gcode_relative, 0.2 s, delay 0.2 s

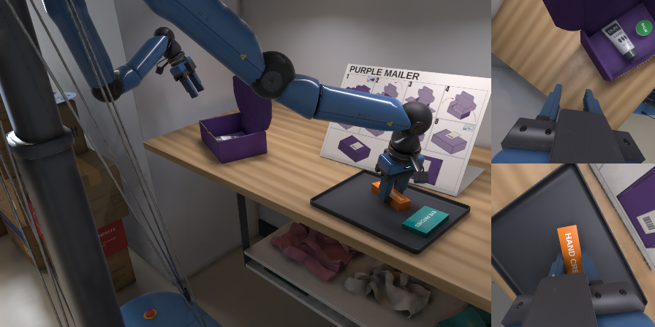R 498 -539 23, 10 24 -97, 92 -40 0, 30. L 520 287 161, 31 -26 -92, -88 -45 -17, 44. Base. Camera -332 -992 559, 58 70 -43, 74 -67 -9

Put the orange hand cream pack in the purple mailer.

T1 G91 G1 X0.9 Y2.7 Z37.4 A0.0 B0.0 C0.0 S20.6
